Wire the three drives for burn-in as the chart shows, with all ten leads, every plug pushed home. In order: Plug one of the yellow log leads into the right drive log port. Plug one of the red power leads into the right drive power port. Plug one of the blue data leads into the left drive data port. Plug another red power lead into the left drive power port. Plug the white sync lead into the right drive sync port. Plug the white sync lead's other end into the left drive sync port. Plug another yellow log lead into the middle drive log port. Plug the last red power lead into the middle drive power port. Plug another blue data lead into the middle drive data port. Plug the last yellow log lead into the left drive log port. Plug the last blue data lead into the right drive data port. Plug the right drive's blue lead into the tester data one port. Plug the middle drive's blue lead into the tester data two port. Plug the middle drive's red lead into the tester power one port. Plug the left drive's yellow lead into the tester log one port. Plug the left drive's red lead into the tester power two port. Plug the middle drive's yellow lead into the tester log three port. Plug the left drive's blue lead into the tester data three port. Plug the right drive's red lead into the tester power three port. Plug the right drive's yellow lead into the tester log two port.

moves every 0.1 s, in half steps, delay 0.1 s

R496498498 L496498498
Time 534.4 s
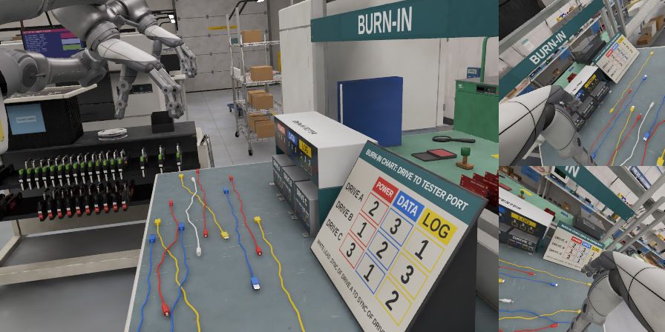C516 R446532464500600500598500478104t509490633i525612635m507613635r489613631e407486383 L439521579500600500402500522104t509510633i525388635m507387635r489387631e355515634

B502503504
R498498498 B508512515
B515525529
B522536542
B527545553
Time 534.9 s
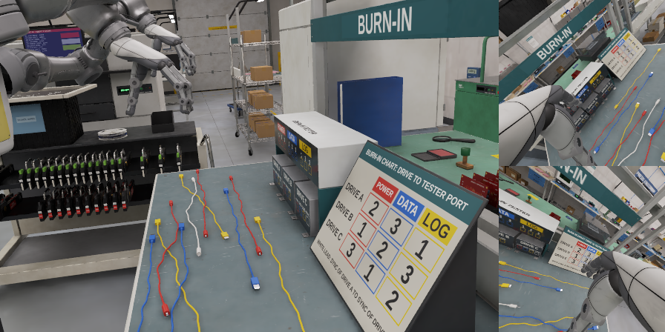C516 R452532476500600501599500484104t509490633i525612635m507613635r489613631e415486392 L438520590500600501401500516104t509510633i525388635m507387635r489387631e352515640

B530551561
B531554564
B530553562
B528549557
B524541548
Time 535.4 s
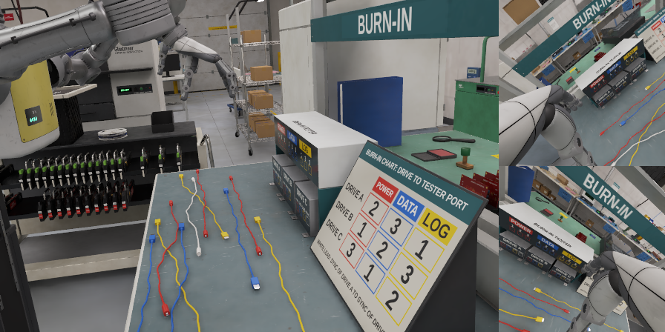C516 R471533533500600500600500506104t509490633i525612635m507613635r489613631e452486439 L432522643500600500400500494104t509510633i525388635m507387635r489387631e337515669

L497494490 B518530536
B511518522
hold
hold
hold
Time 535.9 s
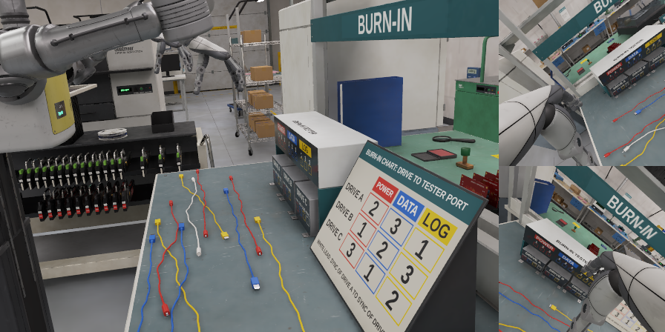C516 R474532556500600500599500515104t509490633i525612635m507613635r489613631e466486466 L426521661500600500401500485104t509510633i525388635m507387635r489387631e327514682

hold
hold
hold
hold
hold
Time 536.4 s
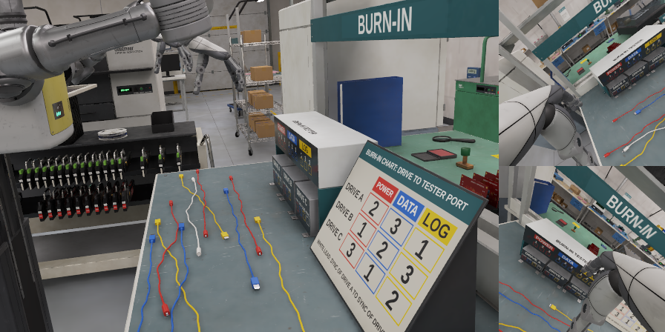C516 R475533557500600499599500515104t509490633i525612635m507613635r489613631e466486467 L426522662500600500401500485104t509510633i525388635m507387635r489387631e327515682

hold
hold
hold
R498492500e500494504 L498492500e502490500
R498476500e500478502 L498476500e502474500
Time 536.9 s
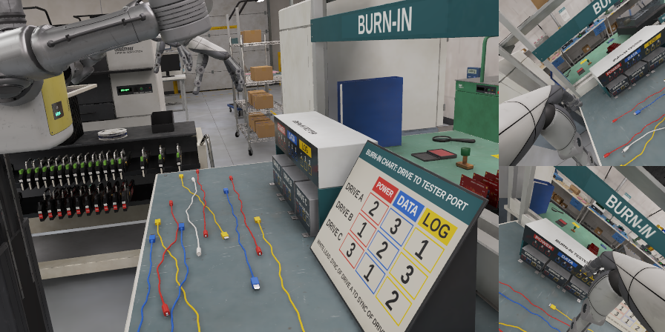C516 R474532556500600500599500515104t509490633i525612635m507613635r489613631e466486467 L426521661500600500401500485104t509510633i525388635m507387635r489387631e327515682

R498458496e500464502 L498458496e502460502
R497450494e500456502 L495448495e504452502
R497450494e500456502 L495448495e502450500
R498460496e500460504 L498460496e500456500
R498476498e500476504 L500478498e500472500
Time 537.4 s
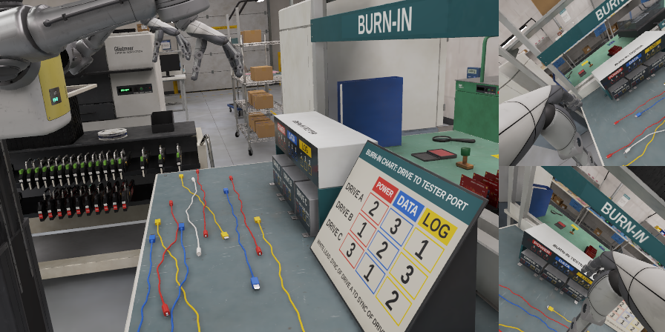C516 R474521556500600500599500515104t509490633i525612635m507613635r489613631e466476467 L426510661500600500401500485104t509510633i525388635m507387635r489387631e328505682

hold
L498498498
hold
hold
hold
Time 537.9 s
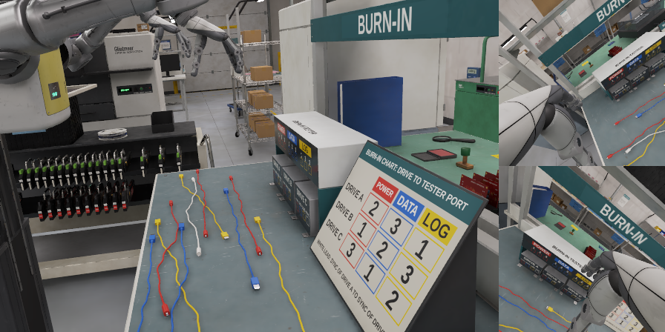C516 R475520556500600500599500515104t509490633i525612635m507613635r489613631e466473467 L426509661500600500401500485104t509510633i525388635m507387635r489387631e327502682

R498498496i499500500m500498500
Ri497500500m499479498r499489501
Ri494500500m498453484r499455493
Ri493500500m500441458r500436468
Rm501457454r501445443
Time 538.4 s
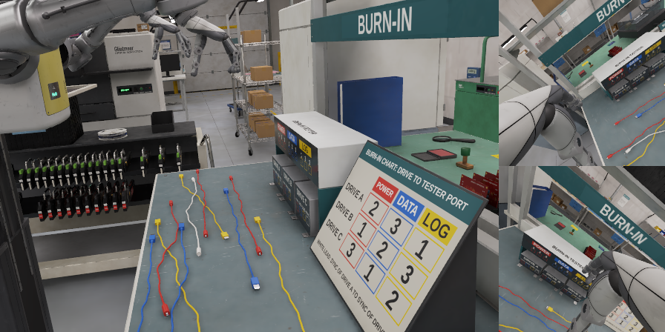C516 R475520556500600500599500515089t509490633i520612635m505578627r488584630e466473467 L426509661500600500401500485104t509510633i525388635m507387635r489387631e327502682

Ri497500500m502481466r502474449
hold
Rm500498493r500500492
Rm500500495r500500497
R496500498
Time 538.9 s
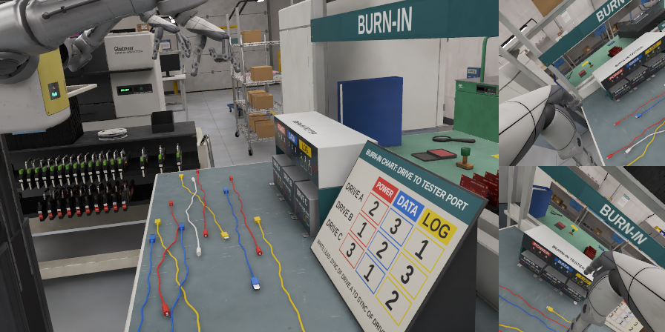C516 R475520556500600500599500515073t509490633i516612634m506546582r489543572e466473467 L426509661500600500401500485104t509510633i525388635m507387635r489387631e327502682

R490502501504500504500
R483506508509502509500e500500502
R471510513514504516500e500494498
R460514521519508526500e500494498
R447516526524512533500e500496496
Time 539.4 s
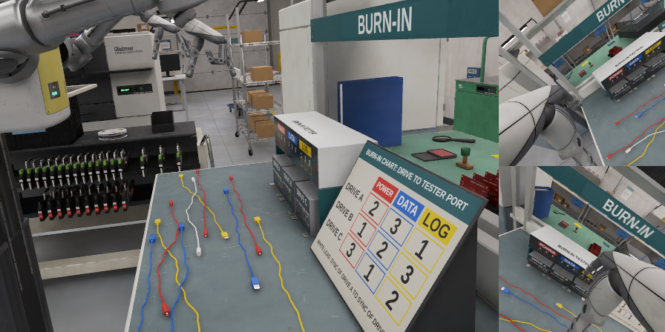C516 R470522559491599507599508513074t509490633i516612634m506547581r489543571e466473466 L426509661500600500401500485104t509510633i525388635m507387635r489387631e327502682

R437514534531516541500e499498494
R428508539534522550500e499496492
R422500541537532562500e499496488
R421488548539542572500e497492492
R427472551540552580500e497492490
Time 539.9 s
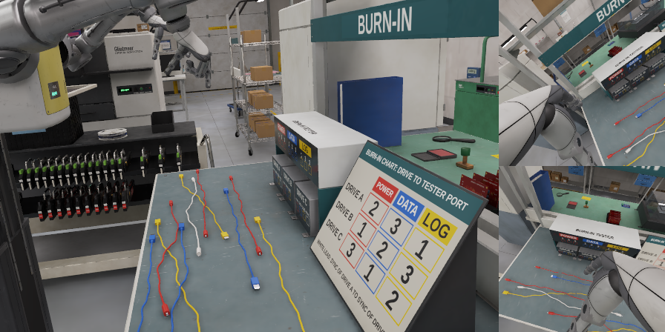C516 R451524571456580540588548501074t509490633i516612634m506547581r489543571e466471465 L426509661500600500401500485104t509510633i525388635m507387635r489387631e327502682

R442454555539562588500e497494490
R465442559536574599500e498498486
R497432563533586609500e499500488
R537426562530598617500e500506484
R581428555529608626500e500510486
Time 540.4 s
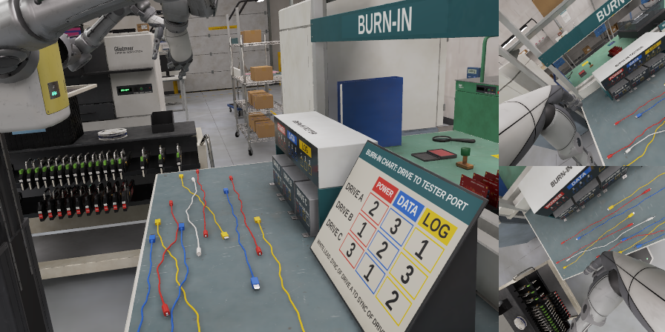C516 R442508590459517590515598488074t509490633i516612634m506547581r489543571e465467463 L426509661500600500401500485104t509510633i525388635m507387635r489387631e327502682

R614438543528614634500e502516486
R628454527528612640500e505526487
R606472512531602643500
R568490500533592645500
R533504492531584643500
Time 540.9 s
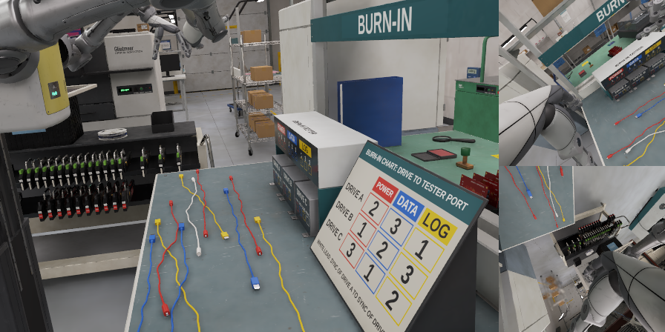C516 R474495599552502586422544546074t509490633i516612634m506547581r489543571e465470460 L426509661500600500401500485104t509510633i525388635m507387635r489387631e327502682

R516518482524580640500
R515524474518580633500
R520530465512582623500
R519532457507584610500e496470515
R514536450503584596500e492450515
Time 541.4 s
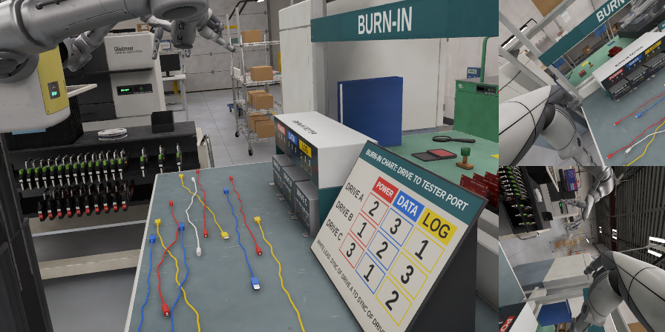C516 R480503592559568543481459589074t509490633i516612634m506547581r489543571e466476460 L426509661500600500401500485104t509510633i525388635m507387635r489387631e327502682

R507534443502584584500e489444513
R499534438498584571500e490448515
R492532432495580559500e488450516
R488530431494576549500e488454516
R486524431493572539500e488456516
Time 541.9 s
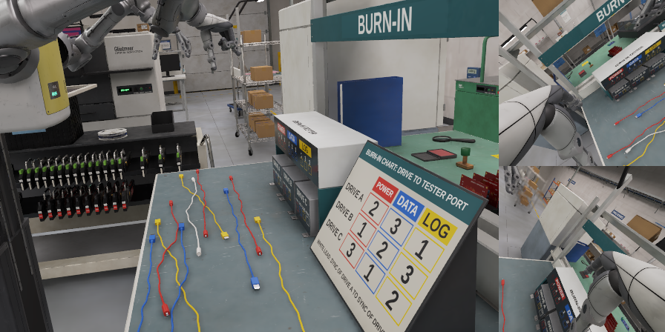C516 R480514576521597514569476569074t509490633i516612634m506547581r489543571e464464462 L426509661500600500401500485104t509510633i525388635m507387635r489387631e327502682

R484518435491564529500e488460516
R485516439490556521500e489466513
R486512445492546515500e490472515
R487506455491536511500
R488504465493528507500
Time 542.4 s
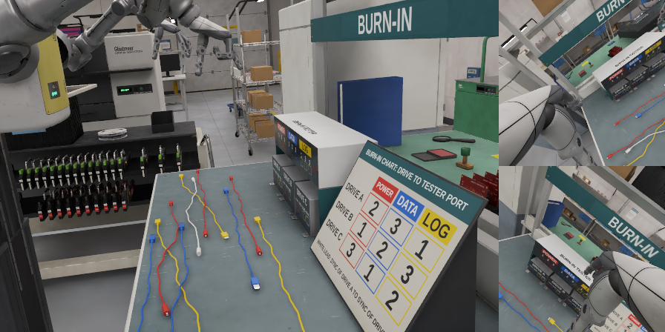C516 R476519560502600503596497526074t509490633i516612634m506547581r489543571e461455463 L426509661500600500401500485104t509510633i525388635m507387635r489387631e327502682

R491500477495518505500
R495500489496508502500
R497498494
hold
hold
hold
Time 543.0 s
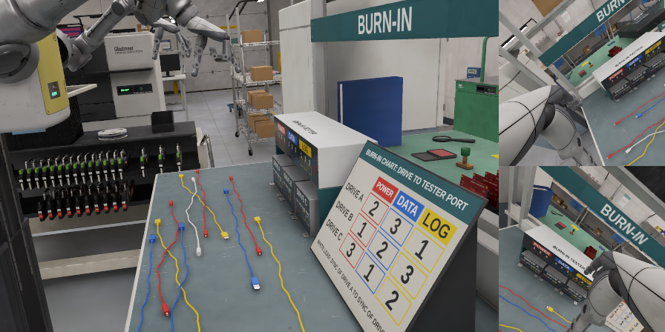C516 R475520557499600499599501516074t509490633i516612634m506547581r489543571e460452464 L426509661500600500401500485104t509510633i525388635m507387635r489387631e327502682

hold
hold
R496498496
R495498495
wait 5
Li498500500m499513501r500507501
Li495500500m498546486r499535497
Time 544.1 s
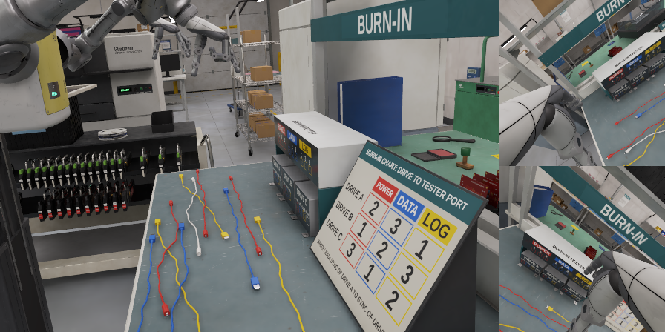C516 R475520556499600499599501516074t509490633i516612634m506547581r489543571e460452464 L426509661500600500401500485104t509510633i525388635m507387635r489387631e327502682

Li493500500m499558464r499565471
Li494500500m501548451r500559449
Li496500500m502522462r500532446
Lm501506482r500507467
Lm501502492r501501488
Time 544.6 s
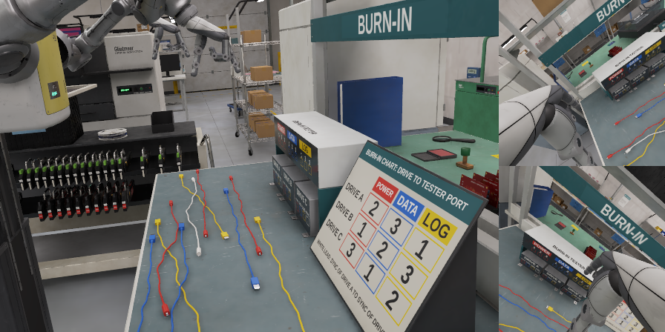C516 R475520556499600499599501516074t509490633i516612634m506547581r489543571e460452464 L426509661500600500401500485074t509510633i517388634m506452589r488456585e327502682

Lm500500495r501500496
hold
hold
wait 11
L500500496
L502504496
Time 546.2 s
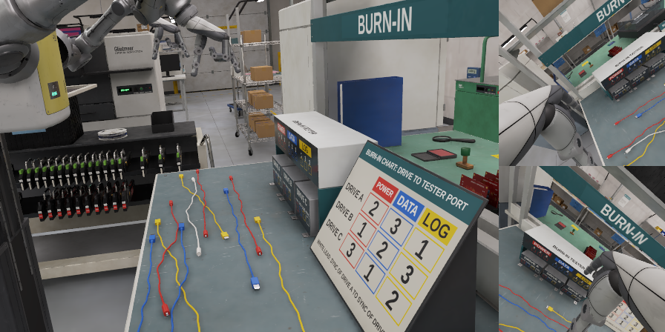C516 R475520556499600499599501516074t509490633i516612634m506547581r489543571e460452464 L426509661500600500401500485073t509510633i516390635m507453580r489456571e327502682

L506510497498498502500e512508503
L512518497498496502500e521514504
L518526496498496502500e523516503
L521532493496494502500e525516503
L527538491496494502500e529518503
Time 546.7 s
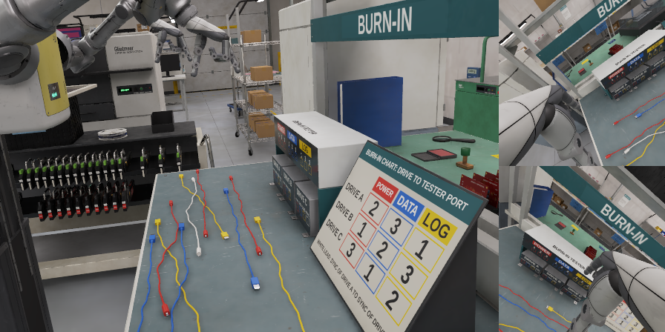C516 R475520556499600499599501516074t509490633i516612634m506547581r489543571e460453464 L429513661498600499401498483073t509510633i516390635m507453580r489456571e330504683

L531544486498494504500e533522504
L534548484498496504500e539522504
L538554479499496506500e547526503
L543556473501496506500e553526502
L544558467500496504500e556524499
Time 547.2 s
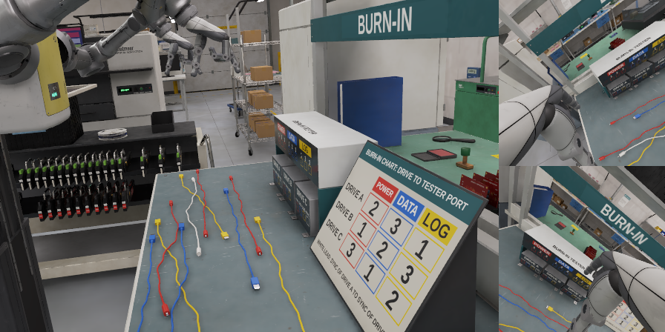C516 R475520556500600499599501516074t509490633i516612634m506547581r489543571e460452464 L438526658493600496403492479073t509510633i516390635m507453580r489456571e340510683

L546560462502496504500e558522499
L547560458505498505500e564522499
L547558452507500505500e570520496
L544558447508500503500e568516494
L542554445510502501500e568508492
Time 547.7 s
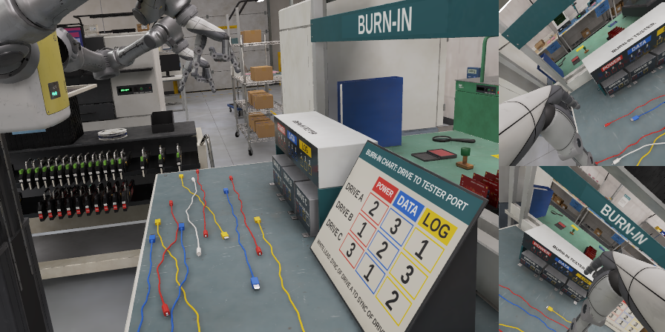C516 R475520556500600499599501516074t509490633i516612634m506547581r489543571e460452464 L450542649487599499404487476073t509510633i516390635m507453580r489456571e356514683

L540550443512504501500e571504490
L538548443514504500500e575500487
L534544446516506500500e571494488
L528540450516506498500e565490486
L523534453516506498500e565484484
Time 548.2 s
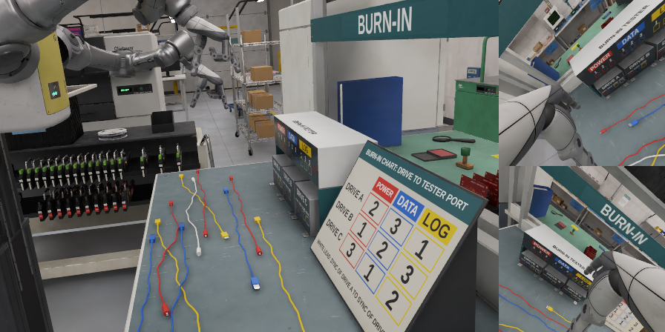C516 R475520556499600499599501516074t509490633i516612634m506547581r489543571e460452464 L462557635485598513403488477073t509510633i516390635m507453580r489456571e378513680

L519530457518508496500e559482485
L518526466518508496500e553482486
L515522470516508496500e550478484
L511518475516506496500e545476487
L508514481515506494500e541476485
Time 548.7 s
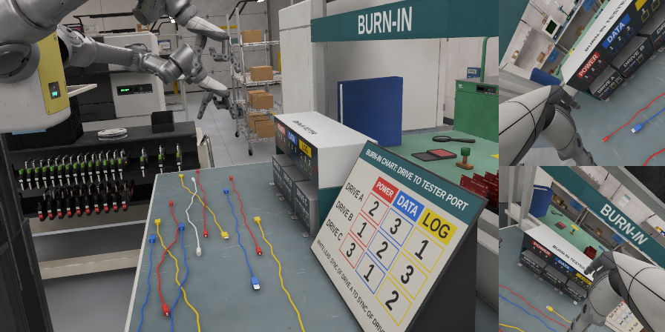C516 R475520556499600499599501516074t509490633i516612634m506547581r489543571e460452464 L467565626488595529402494482073t509510633i516390635m507453580r489456571e392508676

L506510485513506494500e533478488
L505506487512506497500e529480489
L503504490510506497500e525482489
L501504492508504497500e519486492
L500502496506502497500e515492492
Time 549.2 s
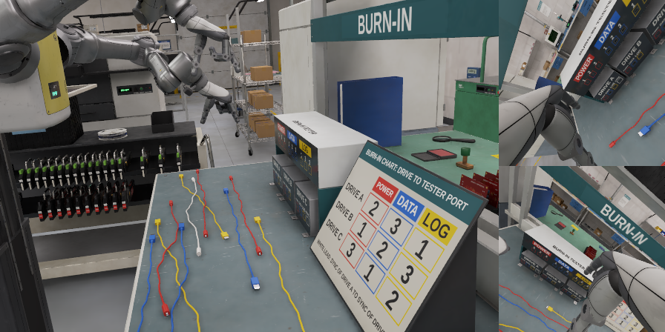C516 R475520556499600499599501516074t509490633i516612634m506547581r489543571e460452464 L469567624493592539401499486073t509510633i516390635m507453580r489456571e398503673

Le509494495
hold
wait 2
L498498496
hold
L495496495
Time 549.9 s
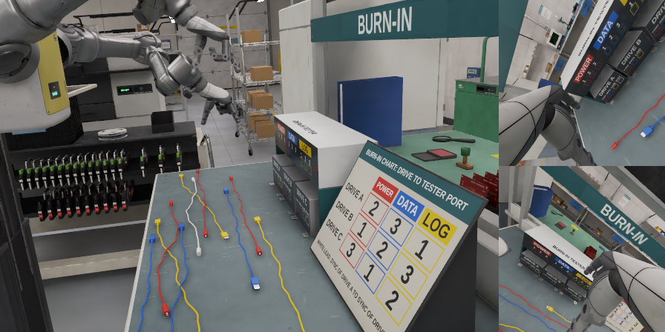C516 R475520556499600499599501516074t509490633i516612634m506547581r489543571e460452464 L469568624495591542401500487073t509510633i516390635m507453580r489456571e399502673

hold
hold
hold
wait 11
R498510480498498498500t501505501i500494501 Lt501495501i500503501
R499524460494494497500t501508501i500490501 Lt501492501i500506501
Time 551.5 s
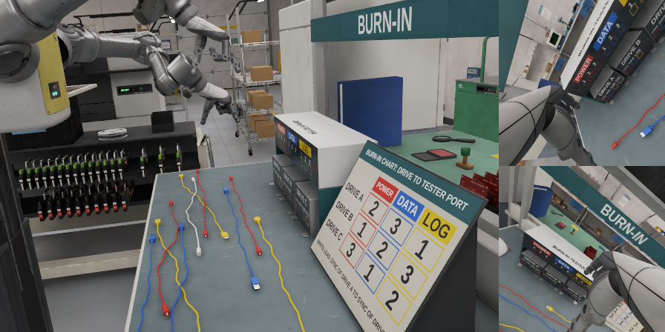C516 R475520556500600499599501516073t509490633i516612634m506547581r489543571e460452464 L469567624495591542401500487073t509510633i516390635m507453580r489456571e399502673

R500538436489488493500t502511501i500488501 Lt502489500i500509500
R503548423487486493500t502510500i500489500e500522446 Lt502490500i500510500
R510544430489488493500t502510500i500490500 Lt502490500i500509499
R518536446491490495500t502509500i500489500 L499500494502500500500t502490500i500510500
R521530457492490497500t502510500i500489500 L506508479t502489500i500510500
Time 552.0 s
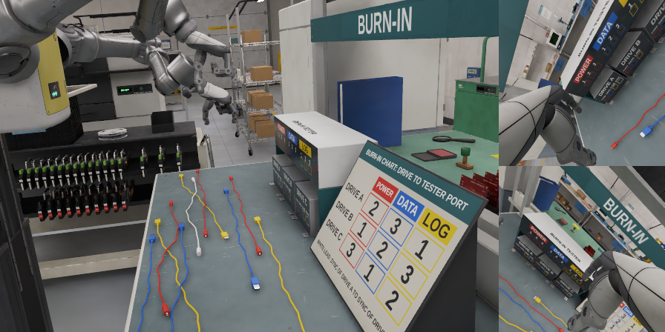C516 R477530540506599490597497526049t511505634i516594635m506547581r489543571e460457453 L469567623495591542401500487050t511495634i517404635m507453580r489456571e399502673

R523530459492490497500t502510500i500489500 L513516458504500500500t502489500i500511500
R525530457491492495500t502510500i500489500 L520526433506502501500t502490500i500511500
R527530453493492495500t502509500i500489500 L528532414506502501500t502491500i500511500
R527530453493492495500t501508500i500489500 L531536402506500501500t501492500i499511500e585550422
R527532453491490495500t501507500i500495500 L532538398506500499500t501493500i500505500e584546412
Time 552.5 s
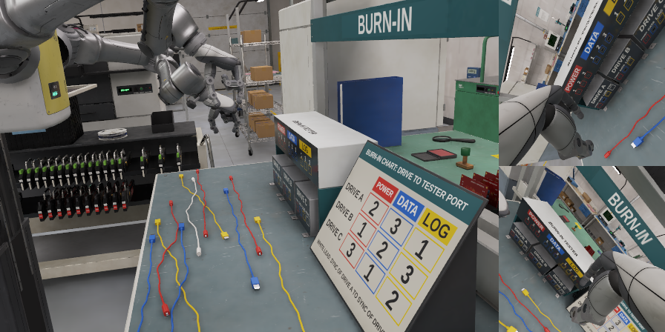C516 R484539529510598484594496534026t514520634i517577636m507547581r489543571e459463443 L475574609494589545401500488026t514479634i517421636m507453580r489456571e412510664

R531542440489486493500t501508500i499495500 L530540398508500499500t501493500i500505500e578546406
R536552425487484493500t500502499i500494499e483532442 L531542400508502499500t500493498i501512497m500500499r500500499e569546399
R536560413485484492500t501516496i503480494m500500497r500501498e478534436 L533540400506502501500t500502500i500502500m500501500r500501500e559542398
R532560410485482492500t500501500i500499500m500500499r500501500e476536436 L533540400506500499500t500501500i499500500m500500501e552538395
R524562411485482492500t500501501i499505501m500500501r500500501e472540437 L531542402506500499500t500495499i501504499m500500501r500500499e546536392
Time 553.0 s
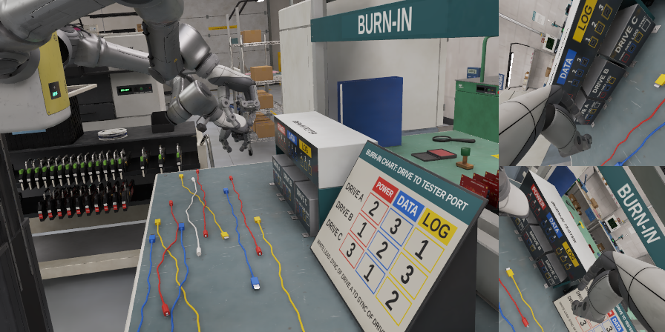C516 R494552510519595474588495547005t516532632i518561633m507547579r489544570e456470430 L484585583493586551401499488014t515472633i517430635m507453580r489457571e431522639

R516562412485482490500t499501500i499503501m500500501r500500501e471538439 L531544402506502499500t502479495i503520494m500500497r500500497e538534391
R510562410485482490500t500500501i499504501m500500501e467538441 L529552408506502499500t500500501i500498501m500500499r500499500e528534392
R504560411485482492500e463534442 L526562416506502499500t499505502m500500501e516536395
R496560412485482492500e461534444 L522574429504502500500i498486503m500500502r500500502e507540403
R488558413485484492500t500499500e459532446 L519580441502502498500e498542412
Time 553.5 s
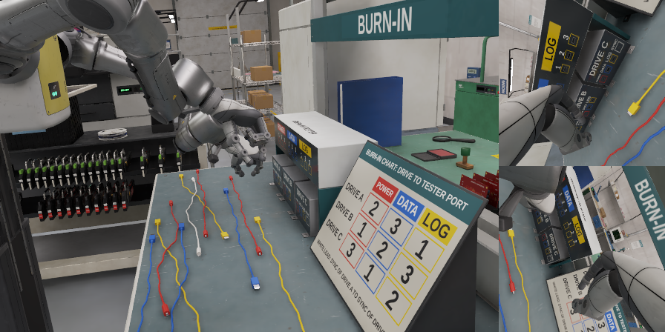C516 R498568486531589465579497561011t515531634i516569636m507547580r489544571e447479414 L492599558492582557401499488011t515469634i517430635m507453580r489456571e440531610

R483552421487486493500e460528452 L515576456502502498500
R476542434489488495500e463522460 L510566467502502498500
R458528453493492495500e466518466 L507552477
R436516465496494496500e464514468 L505538487
R424510473496496498500e466508470 L502518496
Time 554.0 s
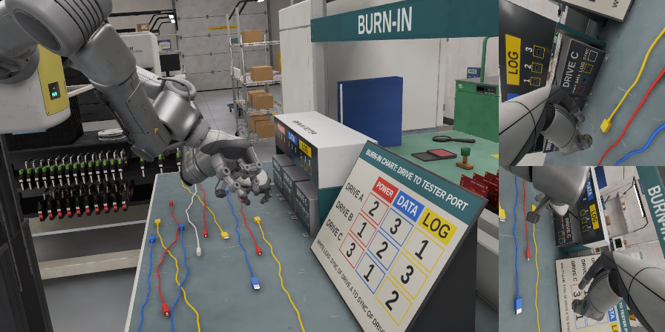C516 R491579468540583461572499570012t515531634i516570636m507547581r489544571e436486401 L496617548493580559401500488015t515471634i517427635m507453580r489457571e438540591

R427510476e469508473 L498506500
R452506485498498500500e480504484 L498500502500500500500
L498500504500500500500
hold
L498498502
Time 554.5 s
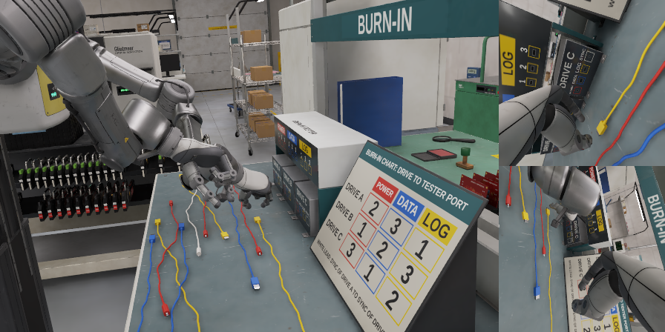C516 R479581464541582460570499572012t515531634i516570636m507547581r489544571e429487395 L496618547493580559401500488015t515471634i517427635m507453580r489457571e437542588

hold
hold
R496496502 L496498504
R496498504 L497498506
R497498506 L497498506
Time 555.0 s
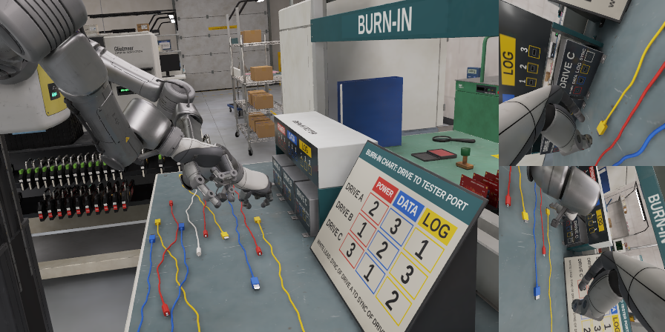C516 R479581464541582460570500571012t515531634i516570636m507547581r489544571e430487395 L496618547493581559401500488015t515471634i517427635m507453580r489457571e437542589

hold
hold
hold
L498514500500498500500
L500530500500496500500
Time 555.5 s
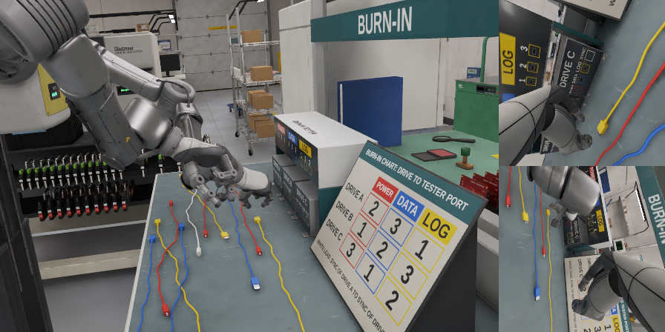C516 R479581464541582460570500571012t515531634i516570636m507547581r489544571e430487396 L496619548493580559401500488015t515471634i517427635m507453580r489457571e437543589

L498538500498496500500
L498536500498496498500
L498532502
L498526500
L498512502
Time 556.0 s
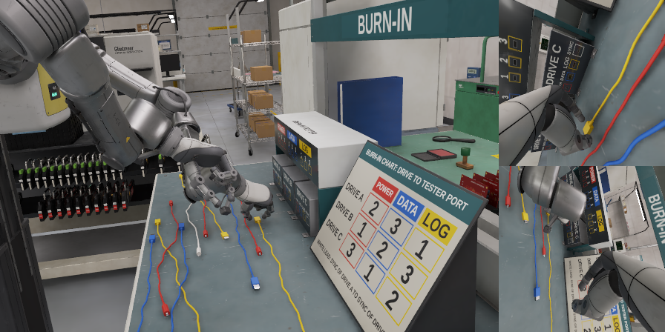C516 R479581464541582460570500571012t515531634i516570636m507547581r489544571e430487396 L496628548491581558401500485015t515471634i517427635m507453580r489457571e434547584

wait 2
Lt501498500
Lt501495500i500503500
hold
Lt501495500
Lt501494500i500504500
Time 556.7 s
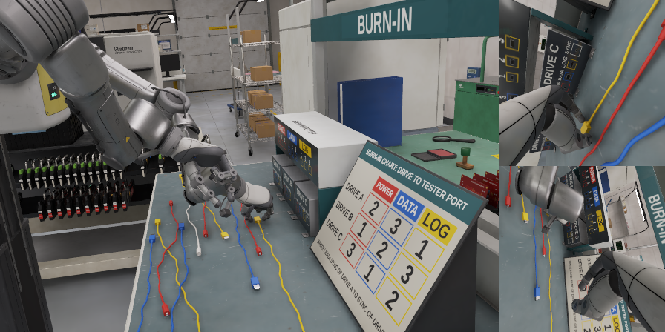C516 R479581464541582460570500571012t515531634i516570636m507547581r489544571e430487396 L496629548491581558401500485012t515469635i516429635m507453580r489457571e433548583

hold
Lt501493499i500504500
Lt501492499i500504500
Lt501492499i500504500
Lt501493499i500504500
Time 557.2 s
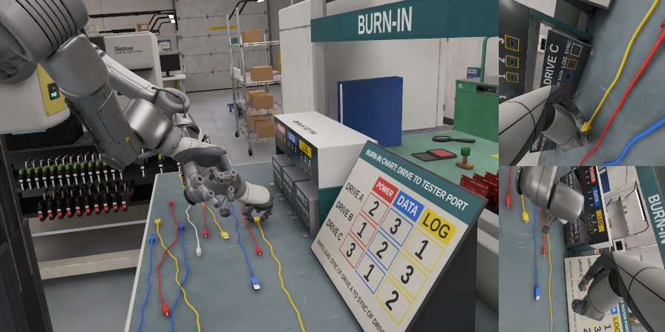C516 R479581464541582460570500571012t515531634i516570636m507547581r489544571e430487396 L496629548491581558401500485006t516466635i517434635m507453580r489457571e434548583

Lt501496499i500501500
Lt501487496i501509497m500500498r500500499
Lt502478492i503518493m500500496r500500497
Lt503473489i504523490
Lt503474490m500500497r500500497
Lt503474491m500500497r500500497
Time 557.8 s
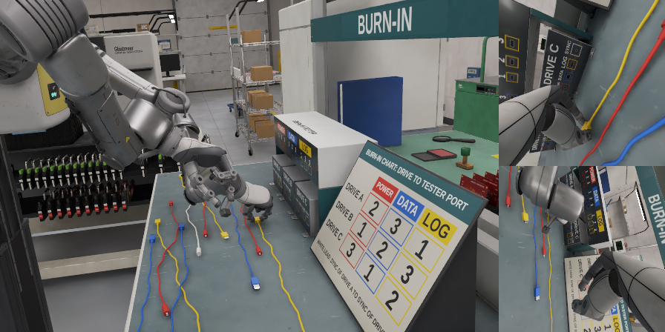C516 R479581464541582460570500571012t515531634i516570636m507547581r489544571e430487396 L496629548491581558401500485003t516464634i517436635m507453577r489457569e434548583

Lt502475491m500500497r500500497
Lt502474491m500500497r500500497
Lt502474490m500500497r500499497
Lt502474490m500500497r500499497
L498494502t502474490m500500497r500499497
L498486500t502475490m500500497
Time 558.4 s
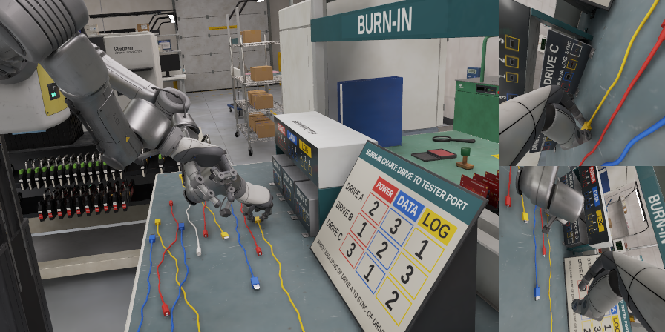C516 R479581464541582460570500571012t515531634i516570636m507547581r489544571e430487396 L496629548491581558401500485003t516463635i517436635m507453572r489456563e434548583

L497468494500504500500t502478492i503519492m500500497r500499498e513480505
L494448485500510500500t501485496i502512496m500499497e518468512
L491426475500516500500t501487496i502511496r500499499e524460519
L490414467500522500500t501485495i502514495r500499499e527456521
L490416467500528500500t502482494i503517494e527452521
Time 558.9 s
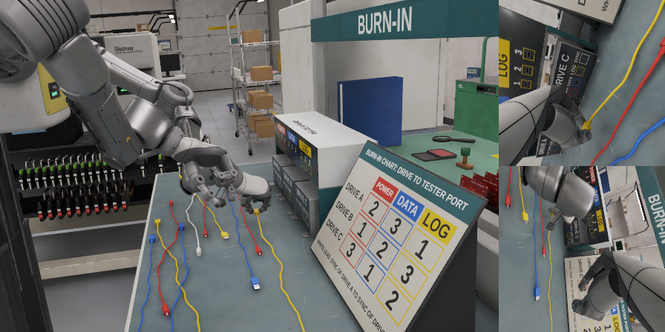C516 R479581464541582460570500571012t515531634i516570636m507547581r489544571e430487396 L496619544496581558400500492004t516463635i517436635m507452568r489455561e437542587

L490428469500534502500t502480493i504519493
L491456475502538502500t502477492i504521492
L494480483502538502500t502475490i503523490
L494494487500538500500t502475491
L495496489498538500500t502476490
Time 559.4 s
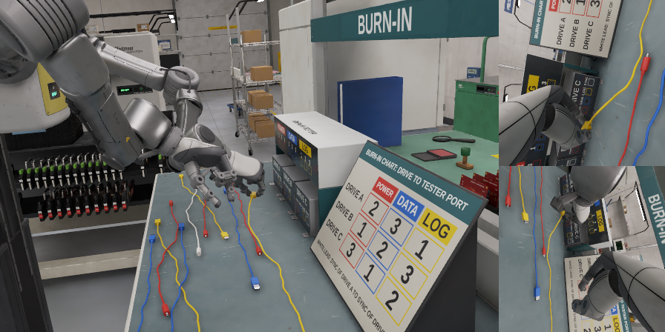C516 R479581464541582460570500571012t515531634i516570636m507547581r489544571e430487396 L495605536513580558403500523003t516463634i517436635m507452567r489454560e442532594

L495498491498538500500t502476491
L495498491500538500500t502476491e505476528
L495498491500538500500t502476491e507474525
L495498491500538502500t502476491
L495498491498538502500t502476491
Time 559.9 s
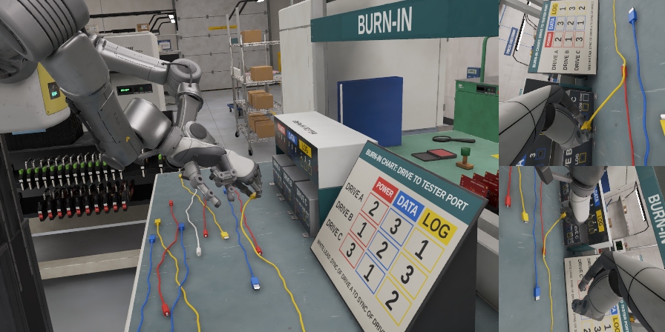C516 R479581464541582460570500571012t515531634i516570636m507547581r489544571e430487396 L495604532534580549418500558003t516463634i517436635m507452567r489454560e444526603

L495498491498540500500t502476491
L495500493498540500500t502476491i504523490
L497500492498538500500t502476491
L499500492498538502500t502476491e501480522
L505506493500538502500t502476491e500482518
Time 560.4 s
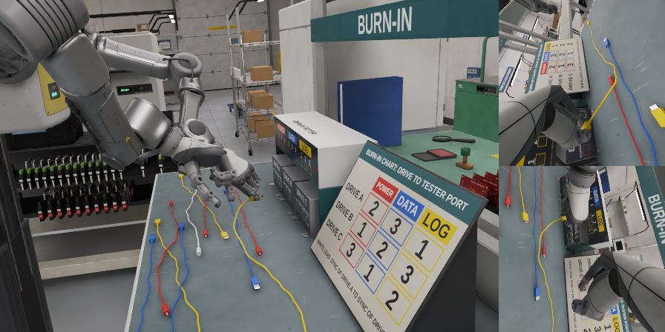C516 R479581464541582460570500571012t515531634i516570636m507547581r489544571e430487396 L495604529548580536440500580003t516463634i517436635m507452567r489454560e443523610

L524524497500538500500t502476491
L540544501498538500500t502476491
L557558505498536500500t502476491
L565562508498532500500t502476491
L564550511498522500500t502476491
